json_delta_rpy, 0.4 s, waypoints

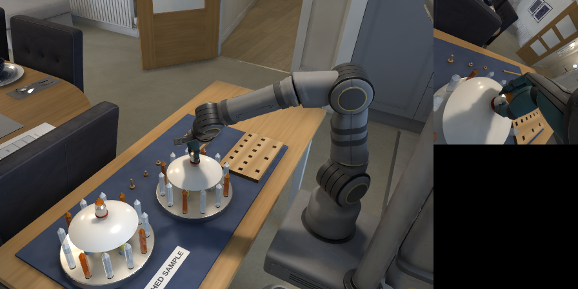R 462 63 987, -1 1 -100, 69 -72 -1, 18, tips 12 24 104, 20 53 106, 5 55 105. Base. Camera 49 745 1607, 36 -72 -59, -88 -47 4

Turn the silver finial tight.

{"arm": {"position": {"x": -0.7, "y": 0.1, "z": 0.5}, "rotation": {"roll": -0.6, "pitch": -0.5, "yaw": -61.2}, "grip": 0.03, "thumb": {"thumb_x": 2.7, "thumb_y": 15.4, "thumb_z": -4.7}, "index": {"index_x": -1.5, "index_y": -9.0, "index_z": -3.0}, "middle": {"middle_x": -0.1, "middle_y": -7.9, "middle_z": -3.1}}, "base": {"forward": -0.1, "left": 0.0, "turn_left": 0.0}}
